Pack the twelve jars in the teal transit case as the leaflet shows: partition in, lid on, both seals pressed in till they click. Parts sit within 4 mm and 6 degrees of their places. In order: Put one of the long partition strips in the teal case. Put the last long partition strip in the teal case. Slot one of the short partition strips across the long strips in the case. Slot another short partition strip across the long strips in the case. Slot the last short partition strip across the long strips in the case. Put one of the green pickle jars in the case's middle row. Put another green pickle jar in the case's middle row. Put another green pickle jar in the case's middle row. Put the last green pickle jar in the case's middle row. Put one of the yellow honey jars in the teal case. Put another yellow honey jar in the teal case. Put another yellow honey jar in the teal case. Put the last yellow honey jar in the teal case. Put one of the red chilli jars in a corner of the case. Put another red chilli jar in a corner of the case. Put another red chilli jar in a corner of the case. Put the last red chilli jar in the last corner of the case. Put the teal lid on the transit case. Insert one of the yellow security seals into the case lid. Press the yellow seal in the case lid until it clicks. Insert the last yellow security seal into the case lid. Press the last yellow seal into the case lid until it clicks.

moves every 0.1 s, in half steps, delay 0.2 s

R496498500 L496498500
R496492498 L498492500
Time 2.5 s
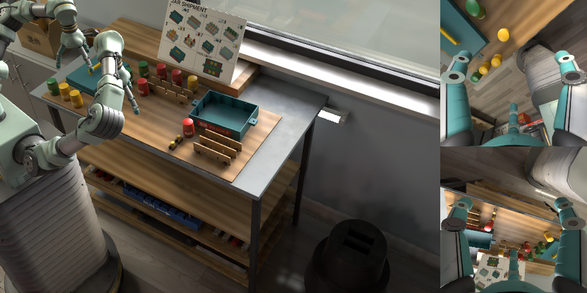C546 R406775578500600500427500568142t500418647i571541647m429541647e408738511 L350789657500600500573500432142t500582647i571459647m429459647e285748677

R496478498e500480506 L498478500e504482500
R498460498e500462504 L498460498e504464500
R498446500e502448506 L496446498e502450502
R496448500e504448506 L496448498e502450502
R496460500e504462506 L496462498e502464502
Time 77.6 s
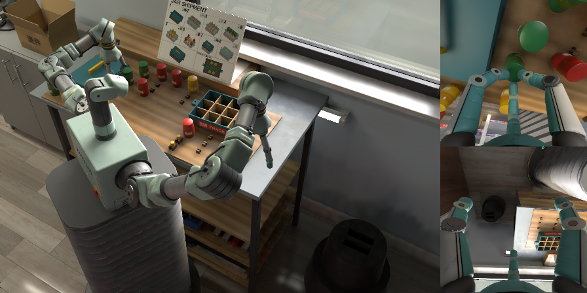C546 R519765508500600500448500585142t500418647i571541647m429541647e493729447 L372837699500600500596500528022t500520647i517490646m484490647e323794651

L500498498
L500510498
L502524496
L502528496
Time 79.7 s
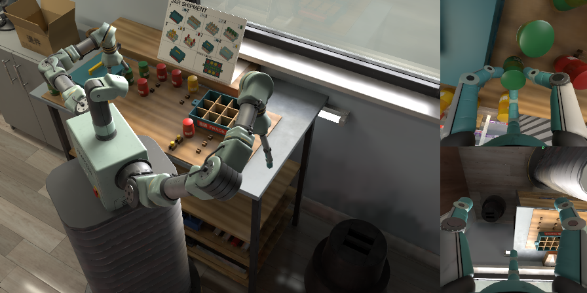C546 R519765508500600500448500585142t500418647i571541647m429541647e493729447 L373842699500600500596500528037t500527646i524486645m477487646e322795651

L517406489
L541392480t500483493i479513489m522512489
L566396468
L592416456
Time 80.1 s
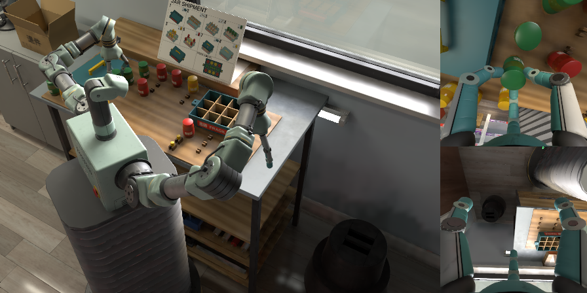C546 R519765508500600500448500585142t500418647i571541647m429541647e493729447 L377826697500600500596500528037t500527646i524486645m477487646e325791653

L607438449m521512489
L617462445498498500500
L621478443
L621488443
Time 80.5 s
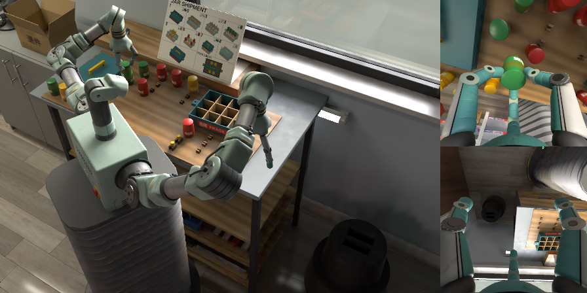C546 R519765508500600500448500585142t500418647i571541647m429541647e493729447 L393817690500600500596500528037t500527646i524486645m477487646e335785659

L621492443e586470531
L623494440
L623496440
L623496440
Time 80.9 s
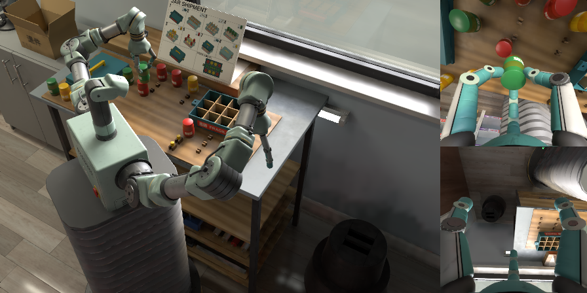C546 R519765508500600500448500585142t500418647i571541647m429541647e493729447 L414816681500600499596500529037t500527646i524486645m477487646e349780665

L623496442
L623496442
L623496442
L621496443
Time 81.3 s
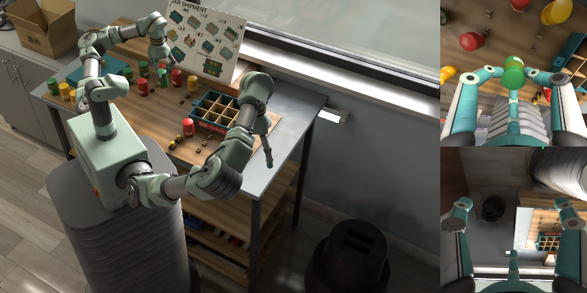C546 R519765508500600500448500585142t500418647i571541647m429541647e493729447 L435816671500600499596501529037t500527646i524486645m477487646e368777668

L621496443
L621496443
L623496442
L623496442
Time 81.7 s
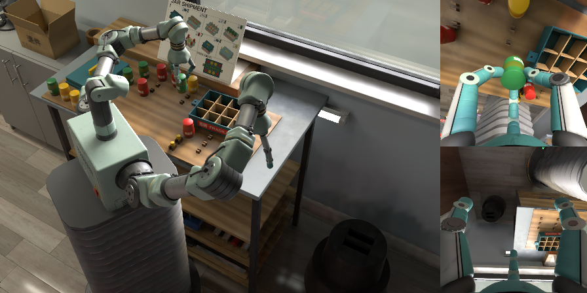C546 R519765508500600500448500585142t500418647i571541647m429541647e492729446 L459816661500600499596501529037t500527646i524486645m477487646e389776668

L621498443
L615500445
L605502450
L580504461
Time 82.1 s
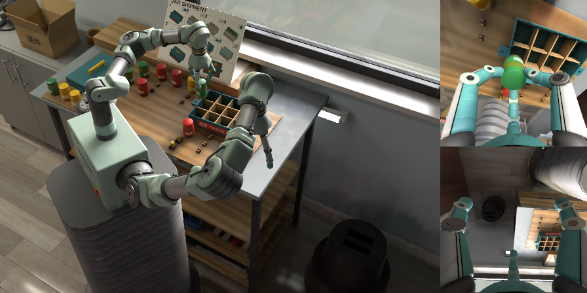C546 R519765508500600500448500585142t500418647i571541647m429541647e492729446 L478817653500600499596501529037t500527646i524486645m477487646e410775662

L554506473
L525506486
hold
L498498500500498498500
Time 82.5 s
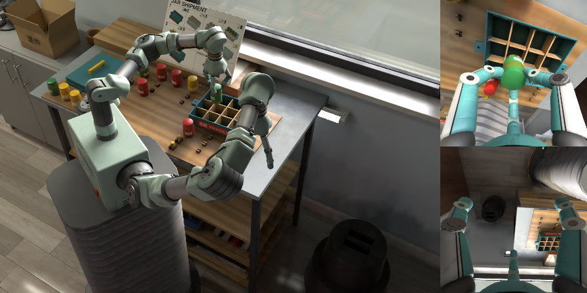C546 R519765508500600500448500585142t500418647i571541647m429541647e492729446 L490818647500600499596501529037t500527646i524486645m477487646e422775657

hold
hold
L498506500502500500500
L496520500
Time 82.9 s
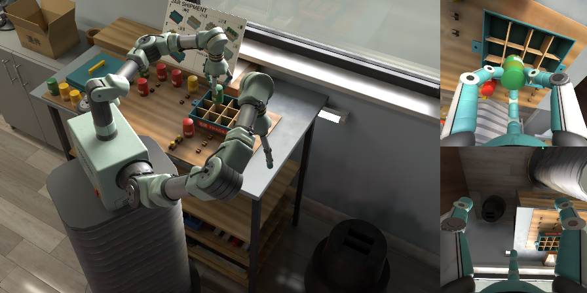C546 R519765508500600500448500585142t500418647i571541647m429541647e492729446 L490818647500600499596500529037t500527646i524486645m477487646e422775657

L496540500
L496558500
L496570500
L498574500
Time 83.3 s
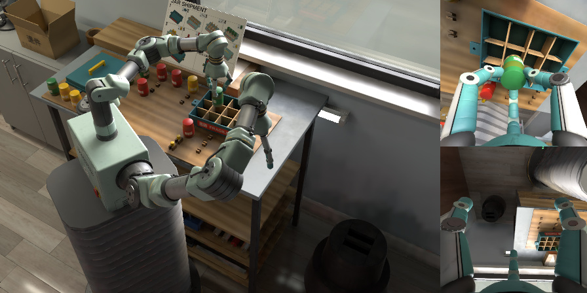C546 R519765508500600500448500585142t500418647i571541647m429541647e492729446 L490824647500600500596500529037t500527646i524486645m477487646e421779658

L498564500
L498552498
L496538498e504536498
L496528498
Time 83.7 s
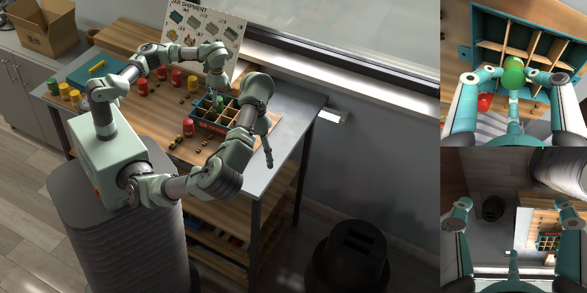C546 R519765508500600500448500585142t500418647i571541647m429541647e492729446 L490836648500600500596500529037t500527646i524486645m477487646e421787658

L496516500
hold
hold
L498496498
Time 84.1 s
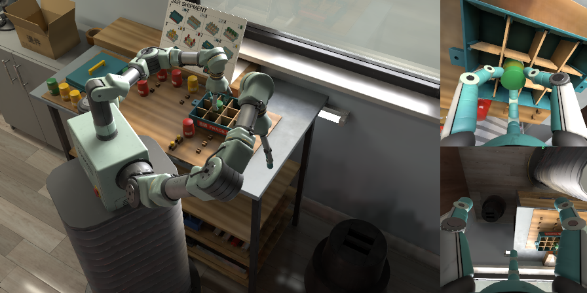C546 R519765508500600500448500585142t500418647i571541647m429541647e492729446 L490841647500600500596500529037t500527646i524486645m477487646e421791659

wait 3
L496496500m520513490
hold
hold
Lt500491497i489507496m511507496
Lt500499500i500501500m501500500
Lt500501500i501499500m499499500
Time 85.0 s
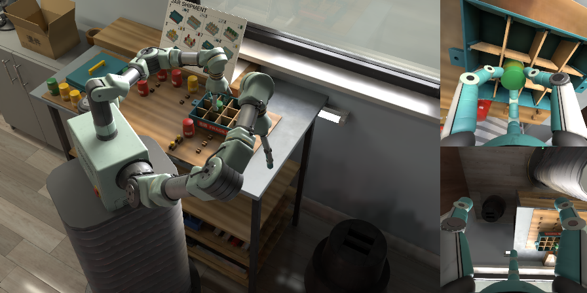C546 R519765508500600500448500585142t500418647i571541647m429541647e492729446 L490841647500600500596500529040t500528646i525486646m476486646e420791659

L496494500t500502500i502499500m498499500
L496484500t500503500i503498500m497498500
L494472502t500508500i507496500m493496500
L477464511t500513500i510494500m489494500
L454462527500498500500m491495500
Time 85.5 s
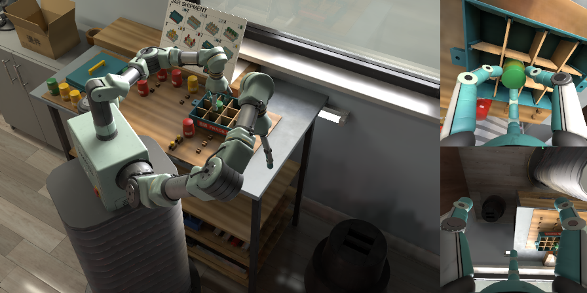C546 R519765508500600500448500585142t500418647i571541647m429541647e492729446 L490839648500600500596500529049t500532646i528484646m472484646e420789659

L421472547
L399482560500496500500
L384490569i501499500m499499500
L380494571500496500500
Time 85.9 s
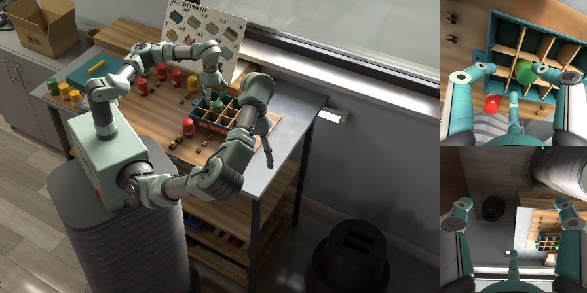C546 R519765508500600500448500585142t500418647i571541647m429541647e493729446 L479834654500600500595500530068t500543646i536479646m464479646e410786664

L378496573500496502500
L380496571498496502500
L380496571500496502500
L380496571500496500500
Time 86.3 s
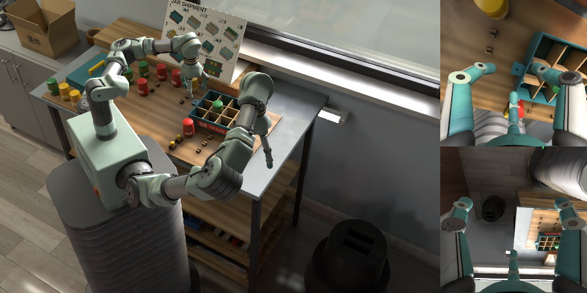C546 R519765508500600500448500585142t500418647i571541647m429541647e493729446 L459833667500600500595500533069t500543646i536479646m463479646e389786669

L380496571500496500500
L380496571500496500500
L380496571
L380496571500496502500
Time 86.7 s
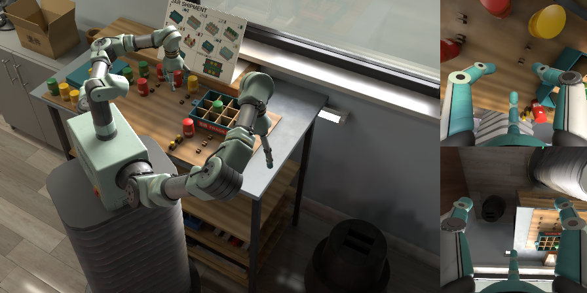C546 R519765508500600500448500585142t500418647i571541647m429541647e493729446 L435833681500600500594500535069t500543646i536479646m463479646e369785669

L380496571500496502500
L380496569
L380496569500496500500
L380496569500496500500
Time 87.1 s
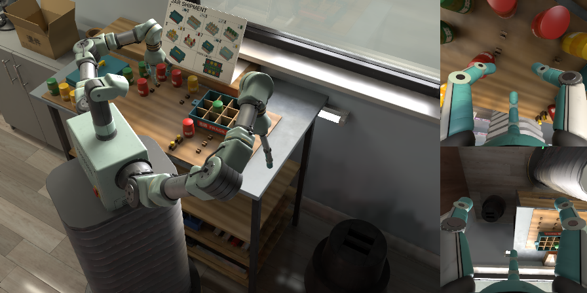C546 R519765508500600500448500585142t500418647i571541647m429541647e493729446 L417833692500600500593500537069t500543646i536479646m463479646e353785666

L382496571500494500500
L382496569
L390500565502496502500
L401506558
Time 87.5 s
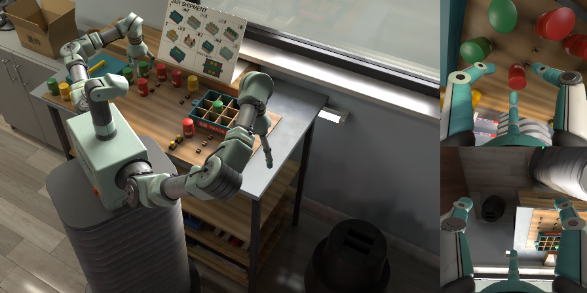C546 R519765508500600500448500585142t500418647i571541647m429541647e493729447 L397833704500600499592500539069t500543646i536479646m463479646e342786662

L432516540502498502500
L459520522
L484514505
hold
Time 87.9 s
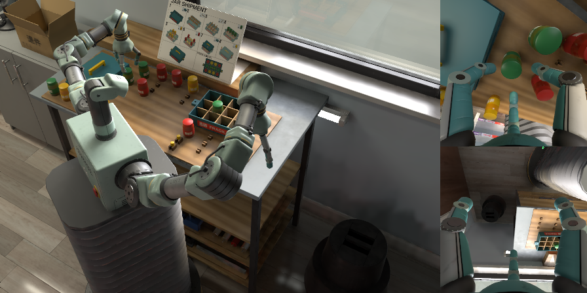C546 R519765508500600500448500585142t500418647i571541647m429541647e493729447 L383836713500600500591500540069t500543646i536479646m463479646e338786660

hold
hold
hold
L500498498
L500500498t500496500i497502500m503502500
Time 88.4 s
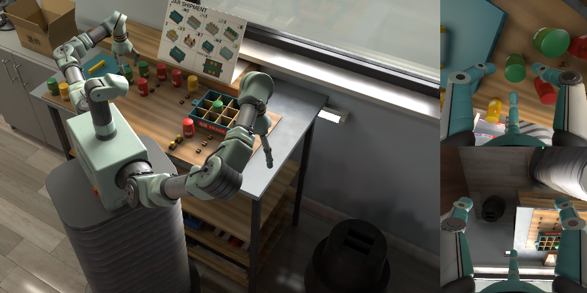C546 R519765508500600500448500585142t500418647i571541647m429541647e493729447 L383836713499600500591501540069t500543646i536479646m463479646e337787660

L502518498500500498500t500488500i490506500m510506500
L502532496t500488500m510506500
L502532496t500488500i491506500m510506500
L502518496t500497499i497502499m504502499
Lt500489496i486508495m515508494
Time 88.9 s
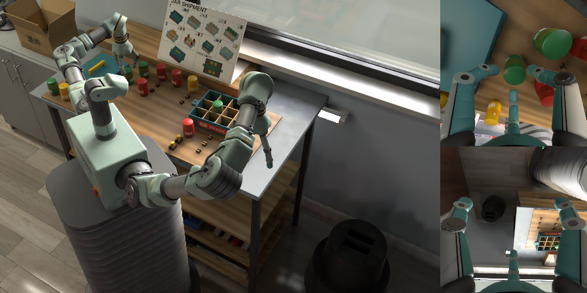C546 R519765508500600500448500585142t500418647i571541647m429541647e493729447 L383840713500600500591500540048t500532646i528484646m472484646e337787660

Lt500480491i475514487m526515486
Lt500474487i469517481m531519480
L498494498t500475488i471517482m530518481
L498482498t500476489i472516483
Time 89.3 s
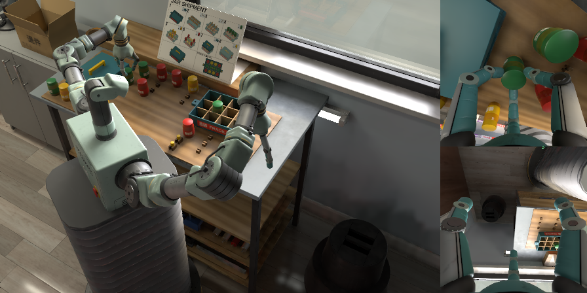C546 R519765508500600500448500585142t500418647i571541647m429541647e493729447 L383842713500600500591500540037t500527645i523487644m477487645e337787660

L500464496m529517482
L508430492t500477489
L521402485i473516484m528517483
L544388469
L567392454
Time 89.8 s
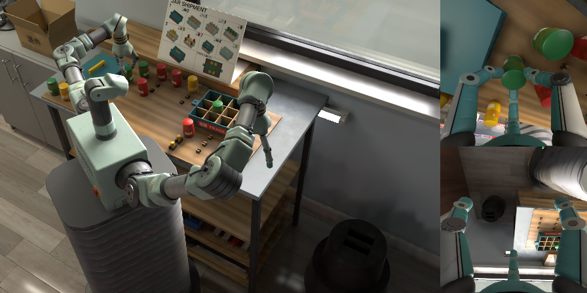C546 R519765508500600500448500585142t500418647i571541647m429541647e493729447 L384835713500600500591500540037t500527645i523487645m477486645e338786660

L591414440t500478490
L604438432
L612464425
L616480423e567486520
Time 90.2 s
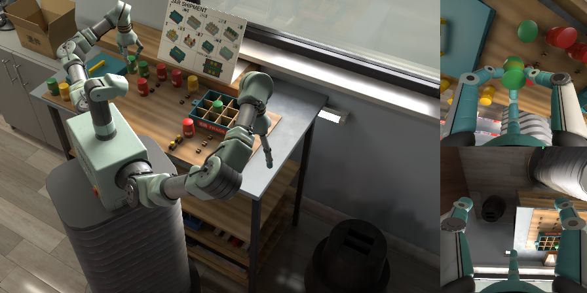C546 R519765508500600500448500585142t500418647i571541647m429541647e493729447 L398818704500600500591500540037t500527645i523487645m477486645e345783663

L618490423e569484518
L617494421
L617494421
L617496421500498500500
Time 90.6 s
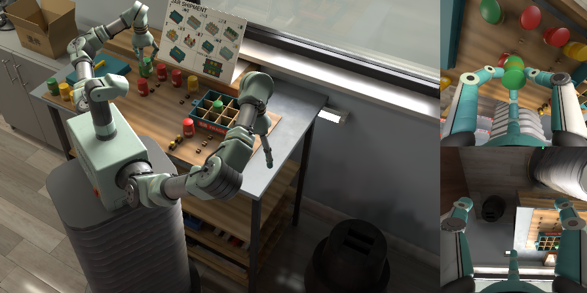C546 R519765508500600500448500585142t500418647i571541647m429541647e493729447 L418816691500600500591500540037t500527645i523487645m477487645e357781667

L618496423e597490510
L617496421e603488506
L618496423i474516484m527517484
L617496421
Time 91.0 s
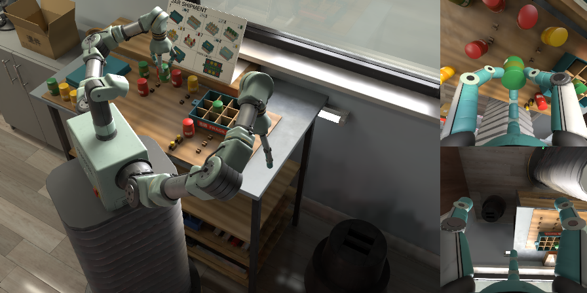C546 R519765508500600500448500585142t500418647i571541647m429541647e493729447 L436816680500600500591500541037t500527645i523487645m477487645e373779669

L618496423
L616498423
L614500425500500498500
L604504430
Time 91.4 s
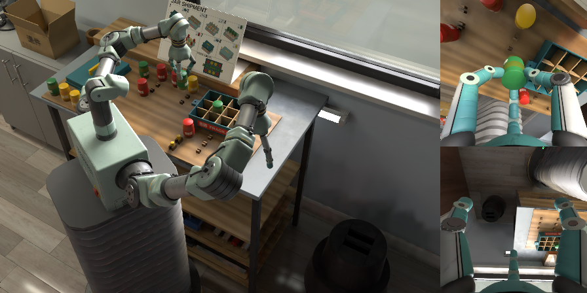C546 R519765508500600500448500585142t500418647i571541647m429541647e492729446 L460816665499600500591500541037t500527645i523487645m477487645e393778668

L581508445e585500475
L552510463e557498481
L525506482e527502490
Le514502495
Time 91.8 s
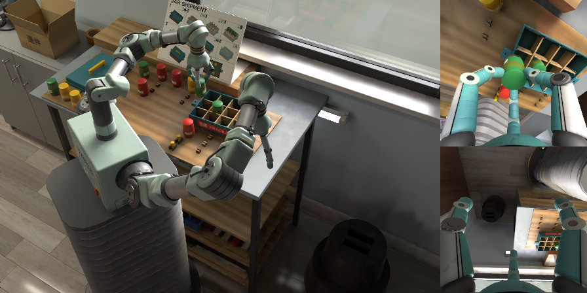C546 R519765508500600500448500585142t500418647i571541647m429541647e492729446 L475818655500600500591500541037t500527645i523487645m477487645e408778664

hold
hold
hold
L498506498
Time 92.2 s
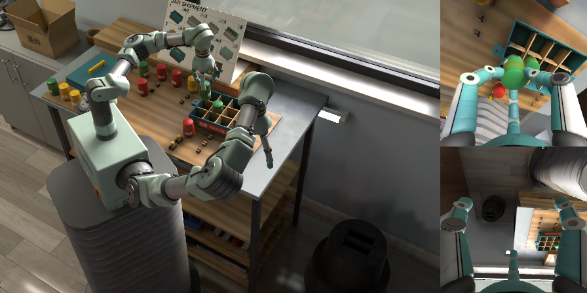C546 R519765508500600500448500585142t500418647i571541647m429541647e492729446 L477818654500600500591500541037t500527645i523487645m477487645e409778663

L498520498
L496542498
L496556500
L496570500
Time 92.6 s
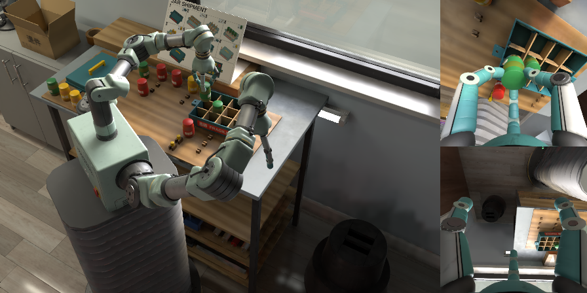C546 R519765508500600500448500585142t500418647i571541647m429541647e492729446 L477823654500600500591500541037t500527645i523487645m477487645e409780664

L498572500
L498566498
L498552498
L498538498
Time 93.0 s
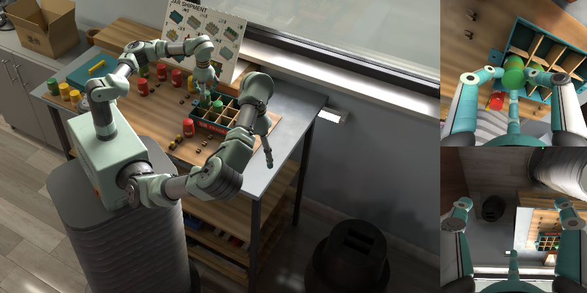C546 R519765508500600500448500585142t500418647i571541647m429541647e492729446 L477834655500600500591500541037t500527645i523487645m477487645e408788664

L498528498
L498516498
hold
hold
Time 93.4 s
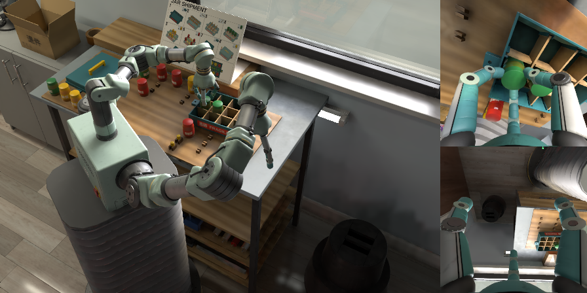C546 R519765508500600500448500585142t500418647i571541647m429541647e492729446 L477841655500600500591500541037t500527645i523487645m477487645e407792664

Lt500484493i479513488m521514489
Lt500494498i492505497m507505497
Lt500501500i501500500m499500500
L498496500t500502500i502499500m498499500
L498484500t500502500i502498500m498498500
L494472502t500503500i503498500m497498500
L479462515500496500500t500512501i510494501m490494501
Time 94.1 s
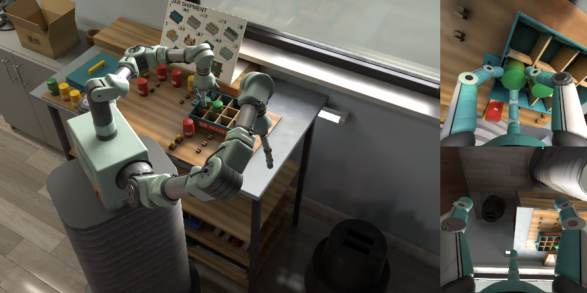C546 R519765508500600500448500585142t500418647i571541647m429541647e492729446 L477840655500600500591500541044t500530645i525485645m474485645e407792664

L458462535500492500500i510494501m490494501
L430472562500482500500i508495501
L411482582500476500500t500503500
L397492592500470500500
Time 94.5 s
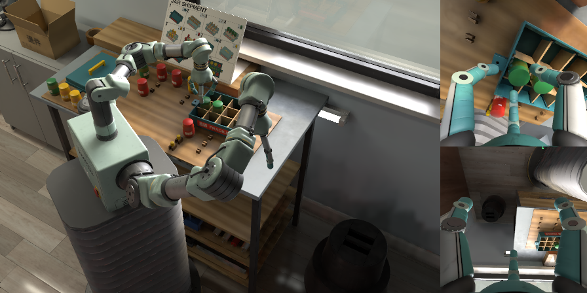C546 R519765508500600500448500585142t500418647i571541647m429541647e492729446 L471834660500600500589500545065t500541646i535480646m465480646e402788666

L394494595500468500500t500501500i502499500
L394496595500468500500e409504512
L396496594500468500500e414502507
L396496594500468500500e422502503
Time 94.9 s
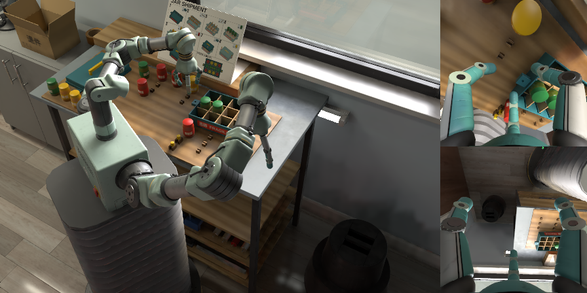C546 R519765508500600500448500585142t500418647i571541647m429541647e492729446 L451833678500600500578500563069t500542646i537478646m464479646e384788669

L396494596500468500500
L396496594500468500500
L396496594500468500500
L396496594502468500500
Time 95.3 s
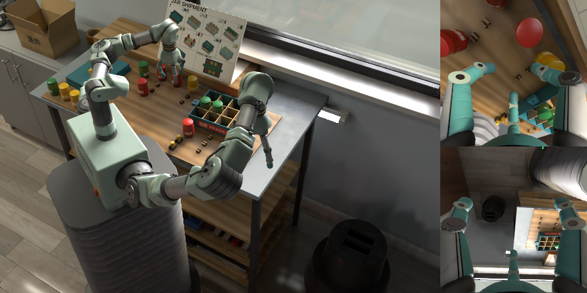C546 R519765508500600500448500585142t500418647i571541647m429541647e492729446 L436833693501600500566500575069t500542646i537478646m464479646e370788669

L396496594502468502500
L395496592502468502500
L397496592500468502500
L403500588502470500500
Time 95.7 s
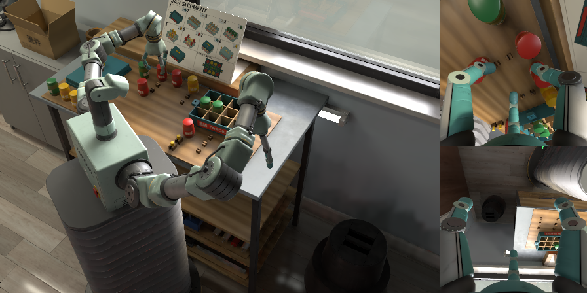C546 R519765508500600500448500585142t500418647i571541647m429541647e492729446 L418833709500600500551500586069t500542646i537478646m464479646e361787668

L415506577502476500500
L439516552502484500500
L464520530
L485516509
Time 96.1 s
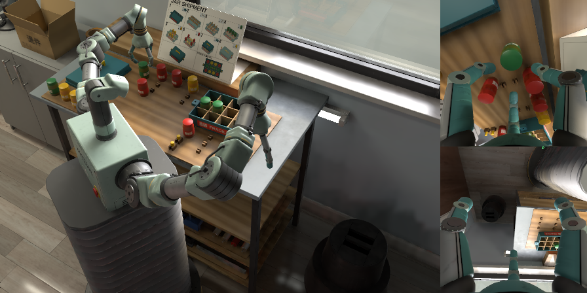C546 R519765508500600500448500585142t500418647i571541647m429541647e493729447 L402835723501600500537500593069t500542646i537478646m464479646e360786668

hold
hold
hold
hold
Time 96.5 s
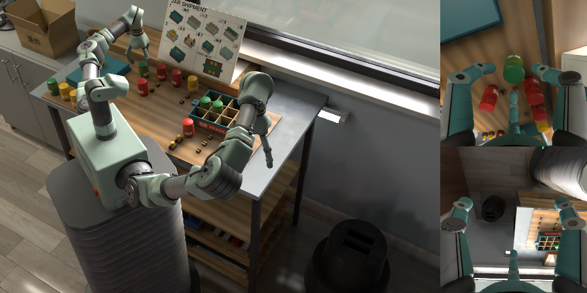C546 R519765508500600500448500585142t500418647i571541647m429541647e493729447 L401837725500600500536500593069t500542646i537478646m464479646e360787668

L500496498
L500506498t500492500i493504500m507504500
L502524496t500488500i490506500m510506500
L502532496t500488500i490506500m510506500
L502524496t500491500i490506500m509505500
L500510496t500494498i492505498m509505497
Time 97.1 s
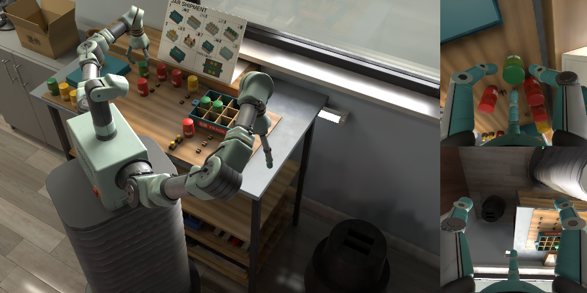C546 R519765508500600500448500585142t500418647i571541647m429541647e492729447 L401839725500600500536500593052t500533646i530482646m471483646e359789668

Lt500498500i499501500m500500501
Lt500494498i493504497m508504497
Lt500485495i482510492m518510492
L498490498t500478490i473515485m528516484
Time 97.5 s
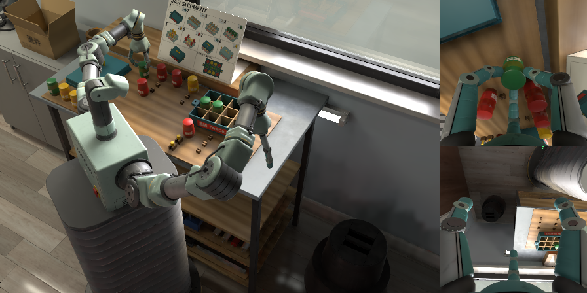C546 R519765508500600500448500585142t500418647i571541647m429541647e493729447 L401842725500600500536500593040t500528646i525486646m475486646e359789668

L498476498t500479491i474514487m526515486
L504448494t500481492i476513488m524514487
L511414487t500482492i477513488m523513488
L528392472t500483493i478512489m522513489
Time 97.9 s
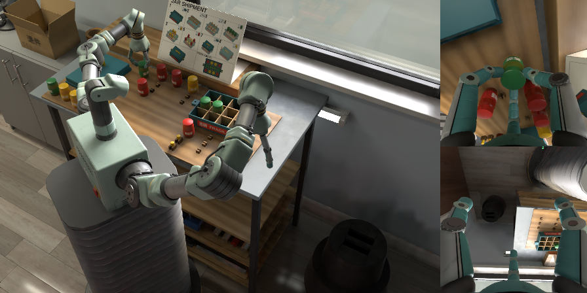C546 R519765508500600500448500585142t500418647i571541647m429541647e492729447 L401839725500600500536500593037t500526646i524486645m477487646e359788668

L547386455i479512490m521512489
L570402438500500502500t500484493e532454502
L586426425m520512490e534458502
L597452416e538470502
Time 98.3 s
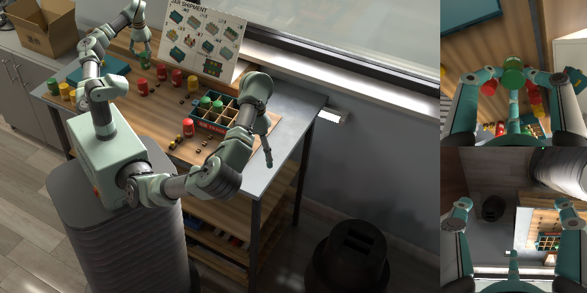C546 R519765508500600500448500585142t500418647i571541647m429541647e492729446 L408822719500600501536499593037t500526646i524486645m477487646e362781668

L603472412t500484494i480511491
L605486408
L607492407
L606494405
